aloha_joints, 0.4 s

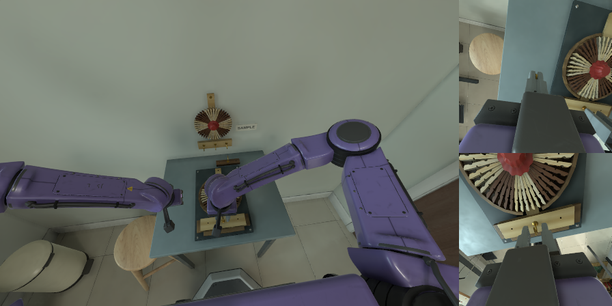R joints 104 19 63 118 -67 -76 120, 349 -14 865, 0 0 -100, -7 -100 0, 26. L joints 129 39 36 134 -95 -60 113, 425 167 891, 36 1 -93, 3 -100 0, 3. Torso joints 745. Base. Camera 129 -10 1460, 67 -9 -73, -13 -99 0
[2.259, 0.685, 0.629, 2.338, -1.650, -1.045, 1.968, 0.03, 1.818, 0.340, 1.103, 2.064, -1.164, -1.327, 2.099, 0.27, 0.745, 0.000, 0.000, 0.000]

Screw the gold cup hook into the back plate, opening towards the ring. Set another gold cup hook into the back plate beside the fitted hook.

[2.248, 0.663, 0.640, 2.340, -1.656, -1.048, 2.000, 0.00, 1.853, 0.385, 1.136, 1.992, -1.099, -1.385, 1.991, 0.27, 0.747, 0.000, 0.000, 0.000]
